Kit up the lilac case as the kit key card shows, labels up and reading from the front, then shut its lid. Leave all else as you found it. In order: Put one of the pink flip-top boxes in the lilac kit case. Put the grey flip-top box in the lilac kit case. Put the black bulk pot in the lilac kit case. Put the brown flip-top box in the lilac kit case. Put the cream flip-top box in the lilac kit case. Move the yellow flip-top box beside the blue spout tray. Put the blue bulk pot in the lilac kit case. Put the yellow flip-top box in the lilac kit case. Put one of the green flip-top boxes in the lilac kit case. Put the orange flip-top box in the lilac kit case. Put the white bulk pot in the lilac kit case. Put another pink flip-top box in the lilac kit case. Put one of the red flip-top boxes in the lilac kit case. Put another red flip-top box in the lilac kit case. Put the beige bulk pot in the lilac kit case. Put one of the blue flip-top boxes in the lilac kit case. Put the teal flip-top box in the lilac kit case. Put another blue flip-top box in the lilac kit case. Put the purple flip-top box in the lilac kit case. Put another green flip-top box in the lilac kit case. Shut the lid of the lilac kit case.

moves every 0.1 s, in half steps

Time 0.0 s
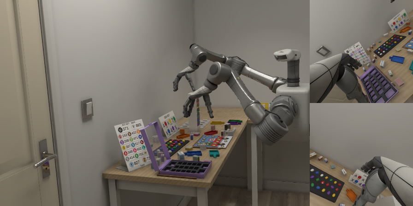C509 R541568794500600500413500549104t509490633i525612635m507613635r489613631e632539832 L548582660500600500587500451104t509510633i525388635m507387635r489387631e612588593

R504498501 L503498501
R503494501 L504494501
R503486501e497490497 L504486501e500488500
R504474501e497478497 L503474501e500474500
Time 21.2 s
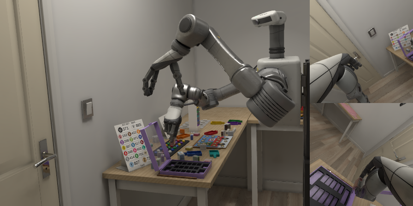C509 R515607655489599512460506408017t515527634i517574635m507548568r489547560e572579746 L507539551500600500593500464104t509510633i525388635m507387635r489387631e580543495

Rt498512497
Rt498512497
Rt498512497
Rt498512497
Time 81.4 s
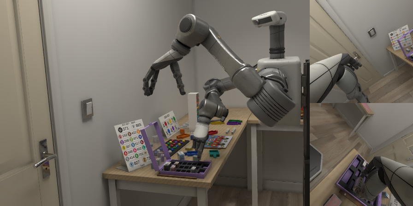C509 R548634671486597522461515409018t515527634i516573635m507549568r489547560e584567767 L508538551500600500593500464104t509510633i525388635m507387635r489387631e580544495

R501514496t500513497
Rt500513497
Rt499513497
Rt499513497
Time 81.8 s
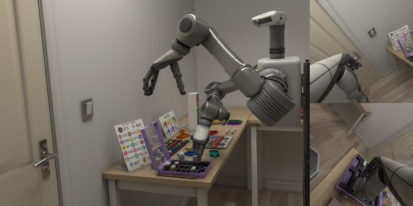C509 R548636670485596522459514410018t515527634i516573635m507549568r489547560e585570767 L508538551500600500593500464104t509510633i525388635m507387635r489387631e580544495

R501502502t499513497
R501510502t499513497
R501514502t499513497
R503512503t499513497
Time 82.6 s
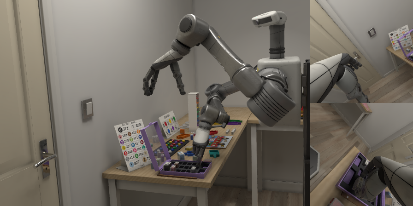C509 R548640670485596522459514410018t515527634i516573635m507549568r489547560e586573766 L508538551500600500593500464104t509510633i525388635m507387635r489387631e580544495

R506500494497500499500t499513497
R502502499495500497500t499513497
R498506507489498491500t499513497
R495508510480498485500t499513497
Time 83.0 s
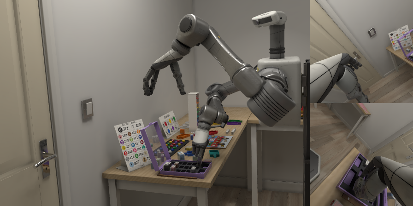C509 R548641670489598516460510409018t515526634i516572635m507549568r489547560e587573767 L508538551500600500593500464104t509510633i525388635m507387635r489387631e580544495

R492510515475500483500t499513497
R494512515475500483500t499513497e513474521
R496510512480500485500t499514497
R498502507489500493500t499514497i502488497
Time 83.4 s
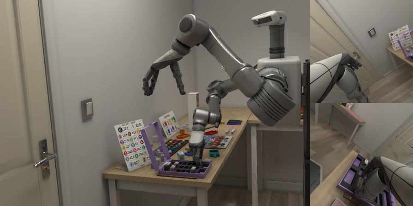C509 R546643671499600501461501408018t515526634i516572635m507549568r489547560e590568771 L508538551500600500593500464104t509510633i525388635m507387635r489387631e580544495

Rt499513497
Rt499513497
Rt499513497
Rt500506499i501494499
Rt500500501i499500500
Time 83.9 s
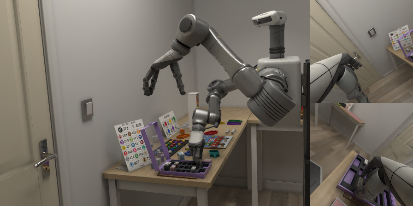C509 R546643672500600500461500408018t515526634i517573636m507549568r489547560e590568772 L508538551500600500593500464104t509510633i525388635m507387635r489387631e580544495

R503496501t500499500i500501500
hold
Rt500498500i501500500
R503498501
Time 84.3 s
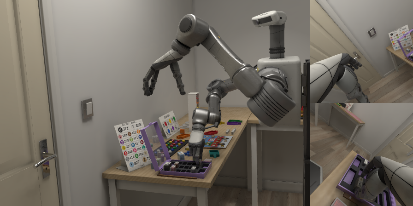C509 R546643672500600500461500408020t514526634i517575636m507549568r489547560e590568772 L508538551500600500593500464104t509510633i525388635m507387635r489387631e580544495

R503492501t499496500i500502500
R503486501t499495500
R503476501i500502499m500500501
R502462506500502500500t500499500i500502500m500499506r500498505
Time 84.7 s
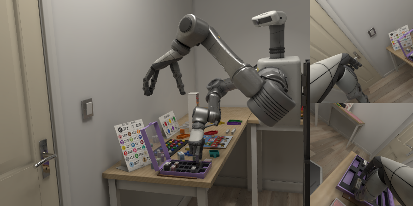C509 R546641672500600500461500408025t514522634i517576636m507549568r489547560e590566773 L508538551500600500593500464104t509510633i525388635m507387635r489387631e580544495

R499462534499504492500t500502500
R491478581501508479500i499501500m500500506r500499506
R486492616499512471500m500500506r500499506
R480498633496514470500m500499506r500499505
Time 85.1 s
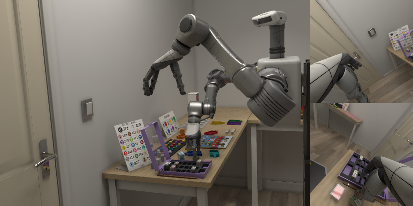C509 R545635686513599499456505410024t514523634i516578635m507548575r489545567e592549778 L508538551500600500593500464104t509510633i525388635m507387635r489387631e580544495

R477502636495514472500m500500502r500499504e521434518
R477504634491512473500m500500502r500499502e532482521
R477506634487512475500m500500502
R477508634486512475500m500500502
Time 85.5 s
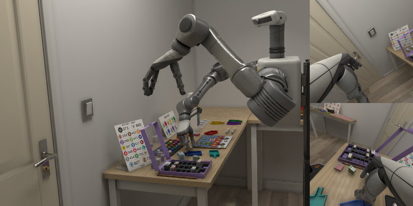C509 R540636714531595490449508415024t514523634i516578635m507547579r489543571e599543783 L508538551500600500593500464104t509510633i525388635m507387635r489387631e580544495

R477510634484512476500m500500501
R475510630482512477500
R477512623482512478500e485546486
R477512611484510482500e469544476
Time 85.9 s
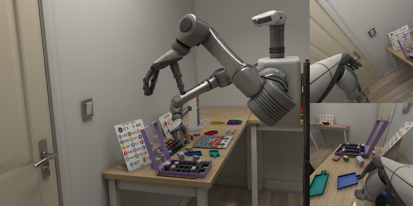C509 R536638741544586475442506419024t514523634i516578635m507547580r489543571e602552783 L508538552500600500593500464104t509510633i525388635m507387635r489387631e580544495

R483512588486508488500e462544473
R488518565489506491500
R496516539494504494500
R501508516
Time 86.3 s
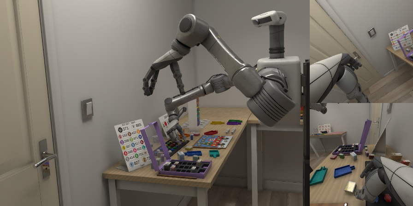C509 R532640755548580464438502421024t514523634i516578635m507547580r489543571e596560778 L508538552500600500593500464104t509510633i525388635m507387635r489387631e580544495

hold
hold
hold
R512510492t499496500i500504500
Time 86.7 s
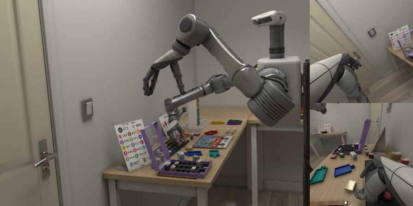C509 R533641756549580465438503421024t514523634i516578635m507547580r489543571e596560778 L508538551500600500593500464104t509510633i525388635m507387635r489387631e580544495

R523522482500502500500
R531526479
R529524480
R522520484
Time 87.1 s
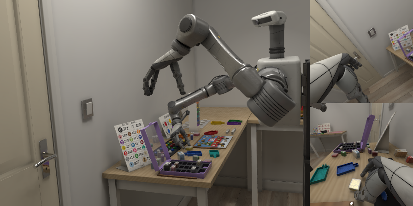C509 R537645752549580464438503422029t513519634i516582635m507547580r489543571e600562780 L508538552500600500593500464104t509510633i525388635m507387635r489387631e580544495

R516512491
R509506495
hold
hold
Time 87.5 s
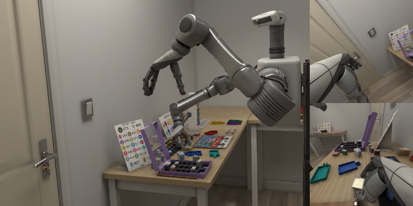C509 R539648750548580464438503422029t513519634i516582635m507547580r489543571e602563781 L508538551500600500593500464104t509510633i525388635m507387635r489387631e580544495

hold
R503498501t501504500i500497500
Rt501508500i500493500
Rt502511500i500490500
Rt500502500i500498500
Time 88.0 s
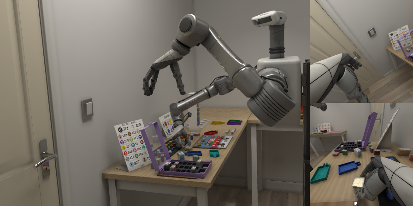C509 R539648750548580464438503422019t515527634i516576636m507547580r489543571e602563781 L508538552500600500593500464104t509510633i525388635m507387635r489387631e580544495

Rt500506499i501494499m500500498r500500499
Rt501510497i502489497m500500496r500500497
R502494499t501512497i502488497
R502486499t501512497i501488497m500500497r500500497
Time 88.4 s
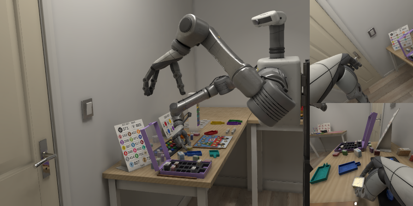C509 R539647750549580464438503422017t515528634i517574635m507547576r489543568e602563781 L508538552500600500593500464104t509510633i525388635m507387635r489387631e580544495

R502474499t501512498m500500497r500500497
R503466501t501511498m500500497r500500497e500474506
R503468501t501512498m500500497r500500497
Rt501512498m500500497r500501497
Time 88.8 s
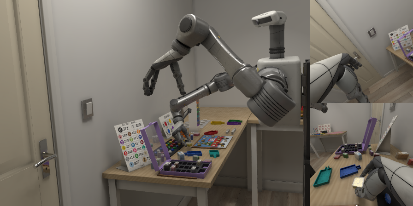C509 R540641750548580464438503422017t515528634i516574635m507547573r489543565e603558783 L508538551500600500593500464104t509510633i525388635m507387635r489387631e580544495

Rt501512497m500500497r500501497
Rt501512497m500500497r500501497
Rt501512497m500500497r500501498
R501492496502496506500t501511497m500501498r500501498
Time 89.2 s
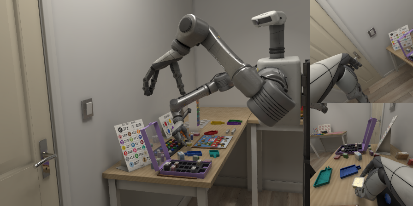C509 R539641750548580464438503422017t515528634i516574635m507547569r489545561e603558783 L508538552500600500593500464104t509510633i525388635m507387635r489387631e580544495

R496484489508488516500t501511497m500501498r500501499
R491480484511478528500t501512497r499502499
R487482479512470538500t501512498
R486486475512466544500t501512498
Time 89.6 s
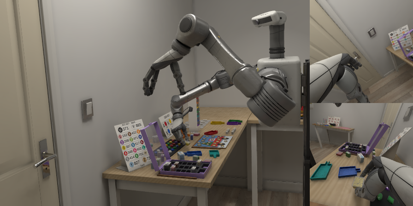C509 R537639747537590477450498414017t515528634i516574635m507548568r489547560e605554785 L508538551500600500593500464104t509510633i525388635m507387635r489387631e580544495

R486488477511464547500t501512498e511486507
R487490479508462550500t501512497
R489492480506460551500t501512497
R491494484504462549500t501512497
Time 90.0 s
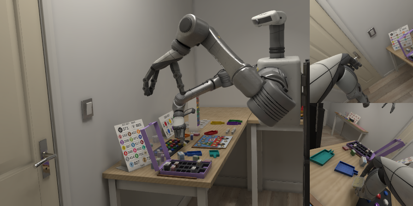C509 R532637743503600491482491402017t515528634i516574635m507548567r488547560e608553787 L508538551500600500593500464104t509510633i525388635m507387635r489387631e580544495

R491496484502462550500t500512497
R491498486499462549500t500512497e521516506
R492498488495462550500t500512497
R492500490493462551500t500512497
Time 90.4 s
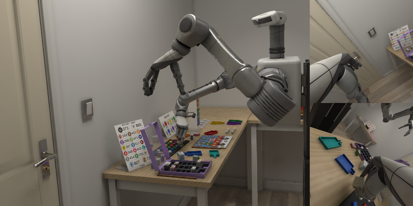C509 R528637739470594485514489402017t515528634i516574635m507548567r488547560e614556788 L508538551500600500593500464104t509510633i525388635m507387635r489387631e580544495

R497502490491462549500t500512497
R497504490490462547500t500512497
R498504492488462548500t500512497
R499506492487466544500t500512497
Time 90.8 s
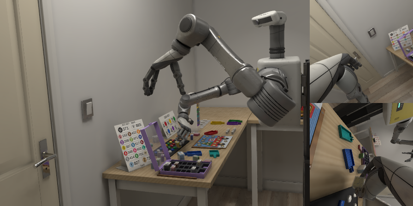C509 R526637737446577467544492411017t515528634i516574635m507548567r488547560e619566788 L508538552500600500593500464104t509510633i525388635m507387635r489387631e580544495

R501508491485470539500t500512497e504542488
R504512492487476530500t500512497
R504516494490482522500t500512497
R505514496494488515500t500512497
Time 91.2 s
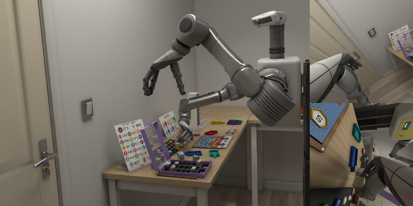C509 R526639735438562451559496419017t515528634i516574635m507548567r488547560e620574785 L508538552500600500593500464104t509510633i525388635m507387635r489387631e580544495

Rt500512497
R502500499t500512497
Rt500512497
Rt500512497
R501506502t500512497
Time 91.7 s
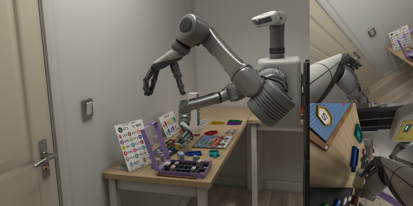C509 R526640734438560450560496420017t515528634i516574635m507548567r488547560e620576785 L508538552500600500593500464104t509510633i525388635m507387635r489387631e580544495

R501518502t500512497
R502526499t500512497
R502524499t500512497
R502518499t500512497
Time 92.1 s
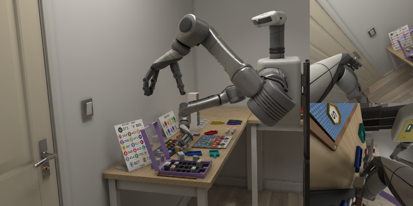C509 R526645734438560450560496420017t515528634i516574635m507548567r488547560e619579783 L508538552500600500593500464104t509510633i525388635m507387635r489387631e580544495

R503512501t500512497
Rt500511497
Rt500511497
R502500499t500511497
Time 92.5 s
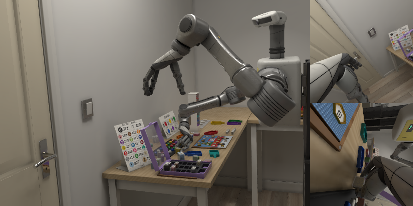C509 R526646734438560450560496420017t515528634i516574635m507548567r488547560e619580782 L508538551500600500593500464104t509510633i525388635m507387635r489387631e580544495

Rt500511498
Rt500511498
Rt500506499i501494499
R503498501t500500499i500501500
hold
Rt500499500i500501500
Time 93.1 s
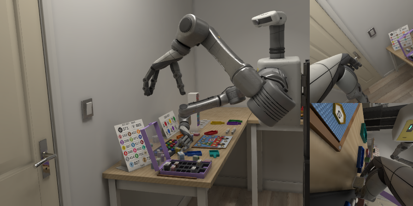C509 R526646734438561450560496420019t515527633i516576635m507548567r488547560e619580782 L508538552500600500593500464104t509510633i525388635m507387635r489387631e580544495

R502496499
Rt500499500i500501500
R503492501t499495500i500505500m500500501
R503486501t499494500i500506500m500499506r500498505
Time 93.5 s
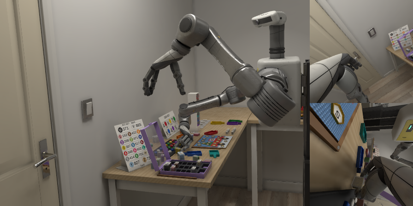C509 R526645734438561450560496420024t514524634i516579635m507548568r488547560e619579783 L508538552500600500593500464104t509510633i525388635m507387635r489387631e580544495

R500474500m500498508r500499505
R500462500501504497500m500498508r500499506e499474511
R496454499506516492500m500500506r501499506e506458519
R489456499513532481500t500499500m500501505e506442523
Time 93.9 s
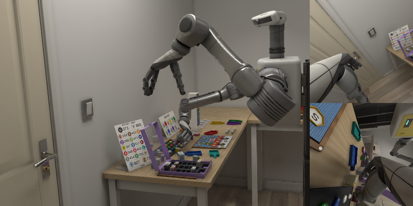C509 R524638735437565458553496415028t514520634i516582635m507547578r489545568e620574785 L508538552500600500593500464104t509510633i525388635m507387635r489387631e580544495

R485460499518546471500r501498504
R481464500516552465500r500499502
R482468502512554465500
R482470504508554466500
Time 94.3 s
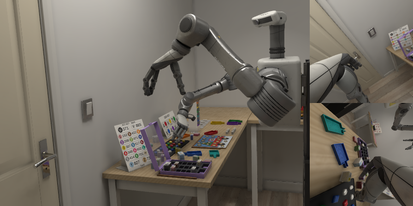C509 R520632736446583489517498401029t514520634i516582635m507547580r489544571e619559789 L508538551500600500593500464104t509510633i525388635m507387635r489387631e580544495

R485470505504556467500e473430502
R485474507502556468500e472434499
R487474506498558469500e471444495
R487476506494560470500
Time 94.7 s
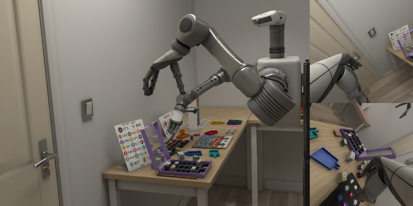C509 R518627738464593506480499402029t514520634i516582635m507547580r489544571e613545789 L508538551500600500593500464104t509510633i525388635m507387635r489387631e580544495

R488478508491560471500
R490478509489560474500
R493480511487560479500
R495482510486562482500
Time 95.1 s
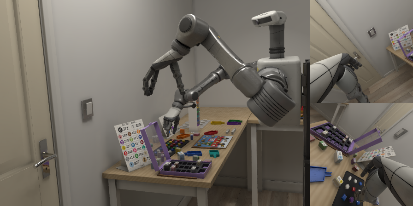C509 R516623741489599509435500424029t514520634i516582635m507547580r489544571e611540789 L508538551500600500593500464104t509510633i525388635m507387635r489387631e580544495

R497484509484564484500
R499486509486564488500
R502488508487564492500
R504490505487564494500
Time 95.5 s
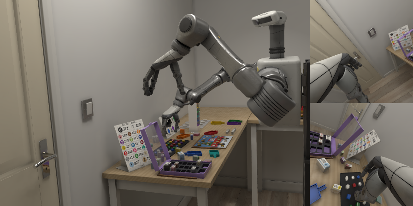C509 R516620742500600503410501456029t514520634i516582635m507547580r489544571e614544790 L508538551500600500593500464104t509510633i525388635m507387635r489387631e580544495

R505492503488564496500
R507494502489564499500
R508498499492566501500e505542496
R511500494494566502500e493540492
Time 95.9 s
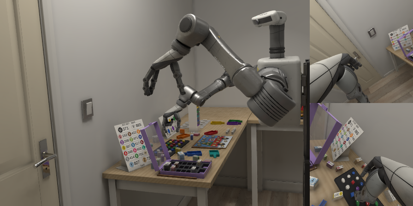C509 R517619742500600494400501509029t514520634i516582635m507547580r489544571e617553790 L508538552500600500593500464104t509510633i525388635m507387635r489387631e580544495

R514506491498566501500e483544487
R517512486500566500500e473546482
R517518482502564499500e457548472
R518526477505564496500e449554466
